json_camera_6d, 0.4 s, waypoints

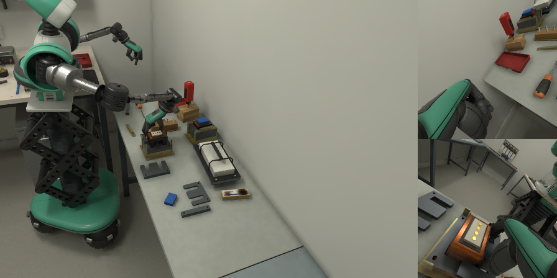R -272 -19 1574, -6 85 52, -93 14 -35, 35, tips 15 22 124, 23 71 125, 6 72 125, -10 43 56, -22 41 51. L -443 -461 1927, -8 80 60, -100 -8 -2, 0, tips 21 -44 81, 18 -47 124, 6 -44 75, -10 -40 66, -22 -39 59. Base. Camera 1005, 8 -80 -59
{"right": {"position": [-0.272, -0.019, 1.574], "rotation": [0.371, 0.503, -0.781, -0.927, 0.142, -0.348], "gripper": 0.035, "thumb": [0.015, 0.022, 0.124], "index": [0.023, 0.071, 0.125], "middle": [0.006, 0.072, 0.125], "ring": [-0.010, 0.043, 0.056], "little": [-0.022, 0.041, 0.051]}, "left": {"position": [-0.443, -0.461, 1.927], "rotation": [-0.033, 0.598, -0.801, -0.996, -0.085, -0.022], "gripper": 0.000, "thumb": [0.021, -0.044, 0.081], "index": [0.018, -0.047, 0.124], "middle": [0.006, -0.044, 0.075], "ring": [-0.010, -0.040, 0.066], "little": [-0.022, -0.039, 0.059]}, "base": [0.000, 0.000, 0.000]}

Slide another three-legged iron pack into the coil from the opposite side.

{"right": {"position": [-0.270, -0.020, 1.572], "rotation": [0.371, 0.503, -0.781, -0.926, 0.142, -0.349], "gripper": 0.020, "thumb": [0.015, 0.042, 0.119], "index": [0.023, 0.062, 0.123], "middle": [0.006, 0.060, 0.121], "ring": [-0.010, 0.043, 0.056], "little": [-0.022, 0.042, 0.051]}, "left": {"position": [-0.444, -0.461, 1.926], "rotation": [-0.036, 0.599, -0.800, -0.996, -0.085, -0.019], "gripper": 0.000, "thumb": [0.021, -0.044, 0.081], "index": [0.017, -0.049, 0.125], "middle": [0.006, -0.044, 0.074], "ring": [-0.010, -0.040, 0.067], "little": [-0.022, -0.039, 0.059]}, "base": [0.000, 0.000, 0.000]}
